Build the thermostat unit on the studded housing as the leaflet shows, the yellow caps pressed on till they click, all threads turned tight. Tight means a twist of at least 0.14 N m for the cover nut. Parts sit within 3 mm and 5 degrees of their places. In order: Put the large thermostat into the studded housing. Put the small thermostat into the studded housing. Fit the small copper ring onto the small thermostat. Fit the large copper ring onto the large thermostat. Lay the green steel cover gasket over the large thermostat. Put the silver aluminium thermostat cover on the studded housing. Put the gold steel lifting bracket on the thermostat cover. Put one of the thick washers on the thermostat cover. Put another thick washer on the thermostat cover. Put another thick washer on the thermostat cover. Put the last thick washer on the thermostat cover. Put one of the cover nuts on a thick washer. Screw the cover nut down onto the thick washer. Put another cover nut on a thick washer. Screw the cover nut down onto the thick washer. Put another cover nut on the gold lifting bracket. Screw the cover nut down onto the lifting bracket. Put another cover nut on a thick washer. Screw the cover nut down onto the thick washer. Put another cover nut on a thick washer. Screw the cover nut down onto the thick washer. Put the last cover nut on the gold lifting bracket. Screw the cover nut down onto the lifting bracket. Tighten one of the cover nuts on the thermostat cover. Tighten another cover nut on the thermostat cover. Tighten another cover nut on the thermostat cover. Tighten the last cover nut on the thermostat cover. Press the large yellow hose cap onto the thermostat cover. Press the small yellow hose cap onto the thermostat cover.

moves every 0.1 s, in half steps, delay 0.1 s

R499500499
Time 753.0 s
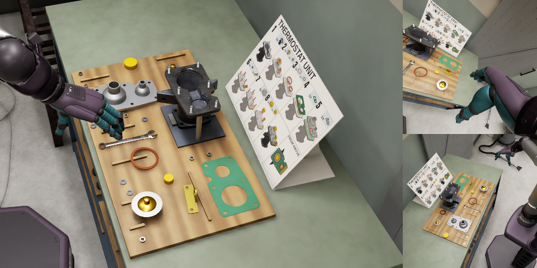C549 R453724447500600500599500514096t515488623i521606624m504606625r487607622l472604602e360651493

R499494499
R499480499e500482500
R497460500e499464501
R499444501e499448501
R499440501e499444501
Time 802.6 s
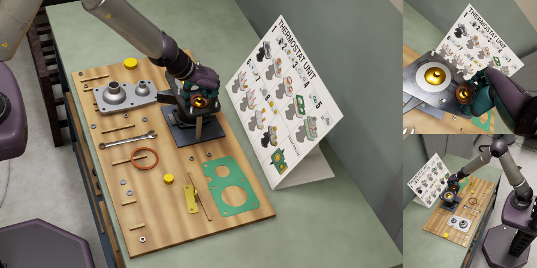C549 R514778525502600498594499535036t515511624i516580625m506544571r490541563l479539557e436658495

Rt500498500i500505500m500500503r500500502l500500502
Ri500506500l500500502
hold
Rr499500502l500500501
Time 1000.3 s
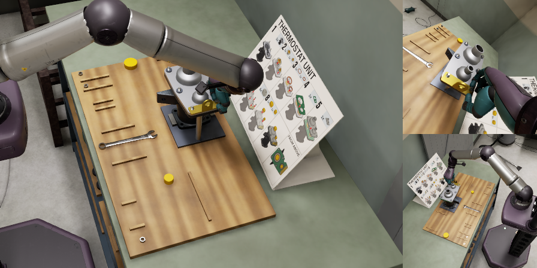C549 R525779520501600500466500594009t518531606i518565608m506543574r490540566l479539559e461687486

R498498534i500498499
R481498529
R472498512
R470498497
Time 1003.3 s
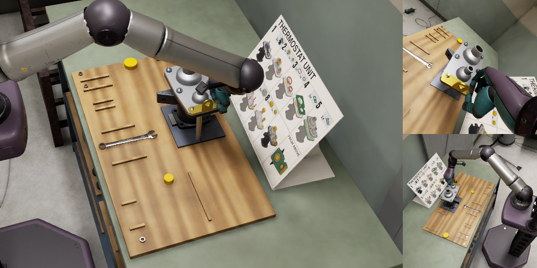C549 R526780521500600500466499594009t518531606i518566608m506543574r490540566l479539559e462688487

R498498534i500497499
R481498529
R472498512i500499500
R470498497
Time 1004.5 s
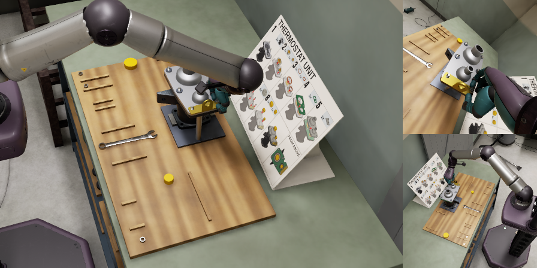C549 R526780521500600500467500594009t518531606i518566609m506543574r490540566l479539559e462688486

R495498534i500497499
R480496530
R474496514
R470498497
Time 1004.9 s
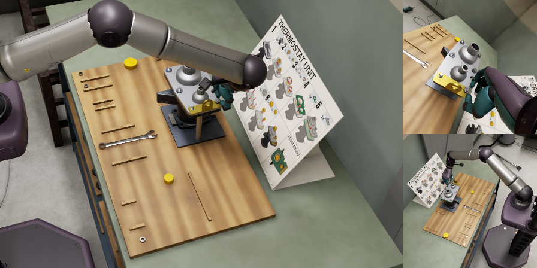C549 R526780524500600500467500594010t517529607i518564608m506543574r490540566l479539559e461687488

R469500492t501502499
R480500478t502502499
R499500466
R515500470t501503499
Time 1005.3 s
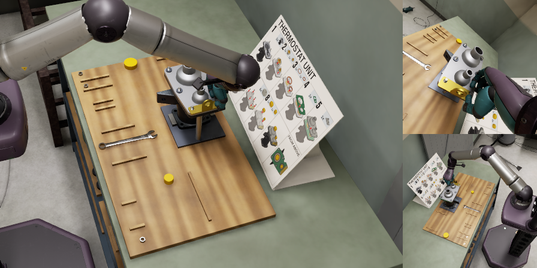C549 R523779523500600500467500594010t517529607i518563608m506543574r490540566l479539559e460684487

R522500485t500501500
R526498502
R530498506t500499500i500498500
R516500521e508520518
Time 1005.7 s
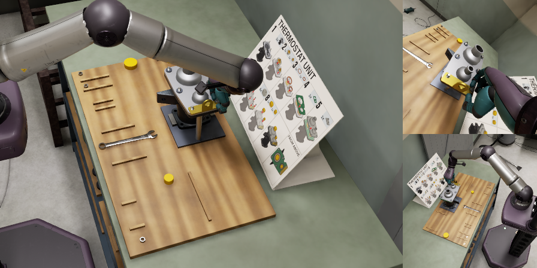C549 R525779520500600500467500594008t518531606i517565608m506543574r490540566l479539559e461687486

R497500533e499504524
R480498530
R472498512
R470496497
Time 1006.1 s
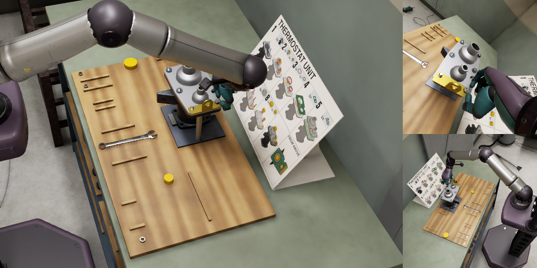C549 R527780524500600500467500594009t517530606i518564608m506543574r490540566l479539559e461688488

R467498491
R480498478
R496498466t502502499
R513500471
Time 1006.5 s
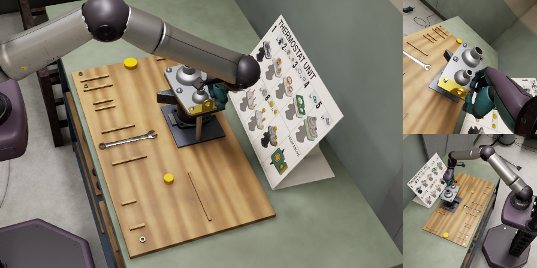C549 R523779522500600500467500594009t518530606i518564608m506543574r490540566l479539559e460684487

R522500488
R524500506
R529500513t499500500
R519500509i500498499
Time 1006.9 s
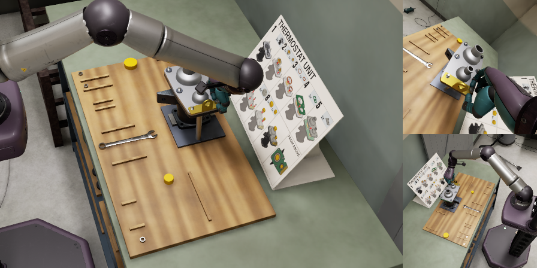C549 R526779521500600500467500594009t518531606i518565608m506543574r490540566l479539559e461688487

hold
hold
hold
hold
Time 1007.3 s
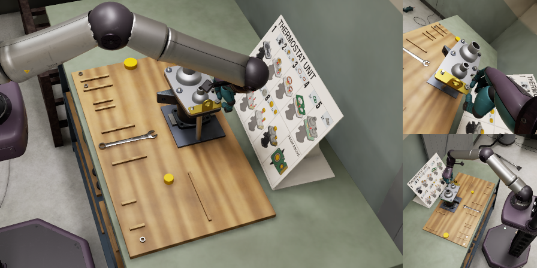C549 R528780522500600500467500594008t517531606i518564608m506543574r490540566l479539559e462689487

hold
R492498512
R484498520
R478498520
R476498508
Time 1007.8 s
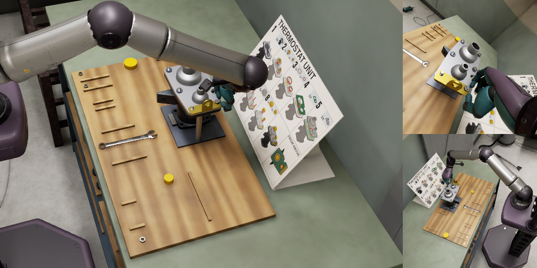C549 R527780524500600500467500594008t517531606i518564608m506543574r490540566l479539559e461688488

R473498499
R472500495t502501500
R481500479
R498500465t502502499
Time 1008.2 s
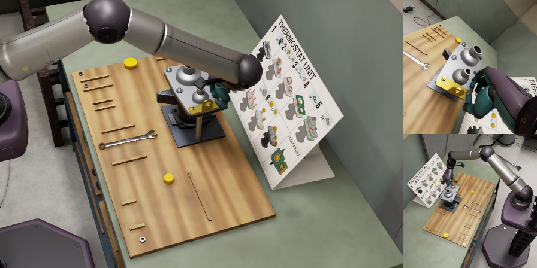C549 R524779523500600500467500594010t516529607i518564608m506543574r490540566l479539559e460684487

R513500471t502502499
R522500488t500501499
R526500502
R528500505t499499500
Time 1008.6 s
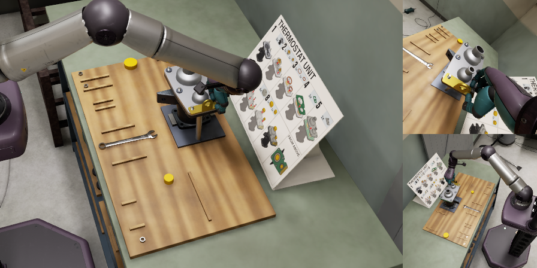C549 R525779520500600500467500594009t518531606i518565608m506543574r490540566l479539559e461687486

R515500519
R497498533
R481498529e495488520
R473498511
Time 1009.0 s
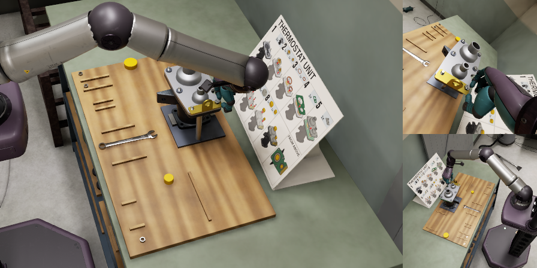C549 R527780524500600500467500594009t517530606i518564608m506543574r490540566l479539559e462688488

R470498497
R469498492t502501500
R480500478t504502499
R498498465
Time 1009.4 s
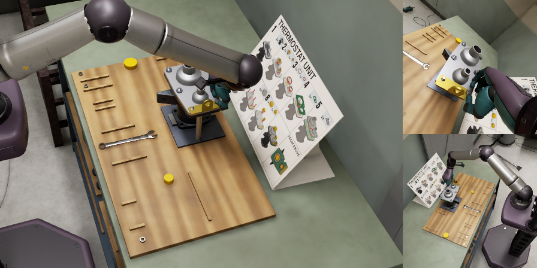C549 R524779523500600500467500594010t516529607i518564608m506543574r490540566l479539559e460684487

R513500471
R522500488
R527500501t499500500
R528500505
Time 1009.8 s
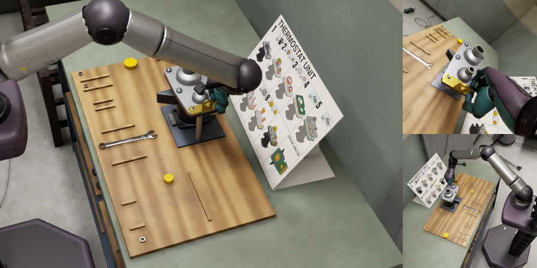C549 R524779520500600500467500594009t519531606i518565608m506543574r490540566l479539559e461686486

R515500519500500500500
R495498534
R480498530
R472498512
